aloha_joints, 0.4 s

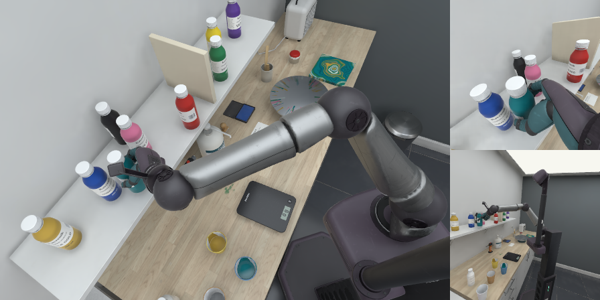R joints -51 44 50 66 90 -65 -37, 334 670 1454, 18 72 -67, 97 -25 0, 44, tips 16 16 124, 24 73 125, 6 77 125, -10 43 56, -22 41 51. Torso joints 958. Camera -41 457 2036, 52 -6 -85, -28 -96 -10
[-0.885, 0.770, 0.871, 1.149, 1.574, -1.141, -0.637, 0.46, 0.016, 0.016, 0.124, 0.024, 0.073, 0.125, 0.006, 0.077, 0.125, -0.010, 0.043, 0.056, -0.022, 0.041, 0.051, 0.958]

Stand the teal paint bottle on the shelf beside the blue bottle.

[-0.883, 0.773, 0.867, 1.160, 1.565, -1.133, -0.621, 0.30, 0.019, 0.045, 0.117, 0.022, 0.058, 0.122, 0.005, 0.063, 0.121, -0.011, 0.042, 0.056, -0.021, 0.041, 0.051, 0.958]
